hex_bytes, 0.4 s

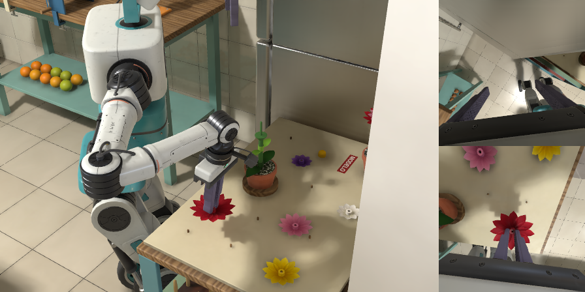R -51 980 1153, -14 99 9, -55 0 -84, 15. L 18 735 1834, 0 100 0, 12 0 -99, 128. Base. Camera 1890, -2 57 82, 100 3 0

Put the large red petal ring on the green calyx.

79A526449829810888E9E800800800800800800000800800800
